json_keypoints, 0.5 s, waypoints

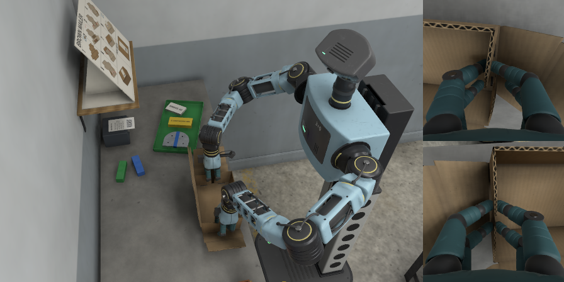R 441 -120 49, 1 8 -100, 5 100 8, 0, tips 19 -6 130, 19 8 130, -19 7 130, -19 -6 129. L 444 100 37, 13 -9 -99, 0 100 -9, 0, tips 17 1 127, 19 -11 131, -19 -22 131, -19 26 131. Base. Camera 624 830 1249, -13 -69 -72, -98 20 -1
{"right": {"points": [439.8, -129.8, 168.3, 440.5, -129.7, 47.9, 441.5, -109.8, 49.6], "thumb": [19.0, -6.2, 130.4], "index": [18.6, 8.3, 130.1], "middle": [-18.6, 7.2, 129.5], "ring": [-18.6, -6.5, 129.2]}, "left": {"points": [428.5, 111.2, 155.3, 444.4, 109.9, 35.9, 444.3, 90.0, 37.8], "thumb": [17.5, 1.0, 126.8], "index": [18.6, -10.7, 131.3], "middle": [-18.6, -22.4, 131.3], "ring": [-18.6, 26.5, 131.0]}, "base": [0.0, 0.0, 0.000]}

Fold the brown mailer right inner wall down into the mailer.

{"right": {"points": [440.7, -129.3, 166.3, 440.5, -129.3, 45.9, 441.5, -109.4, 47.5], "thumb": [17.4, 4.3, 123.8], "index": [18.6, -2.8, 125.1], "middle": [-18.6, -7.3, 121.6], "ring": [-18.6, 7.4, 122.3]}, "left": {"points": [426.6, 111.2, 150.3, 443.2, 111.8, 30.9, 443.1, 89.7, 32.9], "thumb": [18.5, 9.0, 130.8], "index": [18.6, -9.7, 131.3], "middle": [-18.6, -13.5, 131.3], "ring": [-18.6, 17.0, 130.9]}, "base": [0.0, 0.1, 0.000]}
